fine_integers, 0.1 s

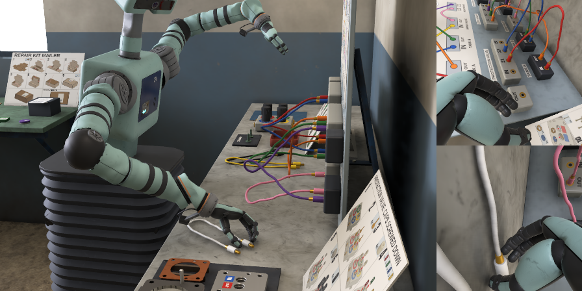R 464 -354 12, 55 -41 -73, 69 71 12, 27, tips 11 19 104, 18 59 105, 3 59 105. L 465 468 387, 57 22 -79, -36 93 0, 27, tips 13 -19 105, 18 -59 105, 3 -59 106. Base. Camera 689 -1703 659, -20 94 -28, 98 21 -2
46359,-35376,1221,9574,22034,-2164,2703,1087,1936,10418,1769,5890,10523,304,5908,10501,46504,46830,38709,-4521,24465,1580,2717,1295,-1931,10472,1752,-5889,10496,337,-5928,10559,0,0,0

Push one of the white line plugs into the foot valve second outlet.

46404,-35429,1094,9588,22050,-2155,2437,1365,2154,10406,1762,5695,10521,304,5708,10501,46546,46806,38688,-4520,24470,1583,2708,1310,-1930,10477,1750,-5907,10499,339,-5901,10582,0,14,0
